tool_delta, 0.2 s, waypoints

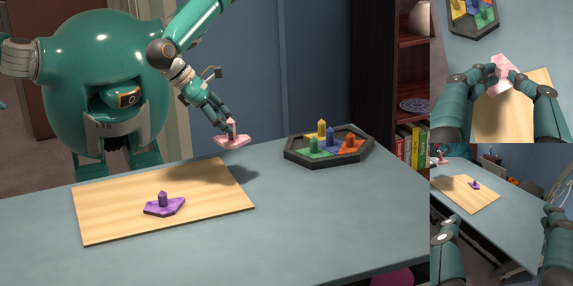R -637 573 1533, 68 31 -67, -60 -31 -74, 126, tips 0 -75 146, 12 74 147, -12 74 147. L -26 655 1485, 58 81 -1, -1 0 -100, 13, tips 0 17 145, 12 -15 146, -12 -11 146. Base. Camera 799, -4 43 90, 100 9 0

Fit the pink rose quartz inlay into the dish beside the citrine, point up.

R500500500i500500500m500500500 L522483516517501478487t500493498i500507498m500506497 B500500500
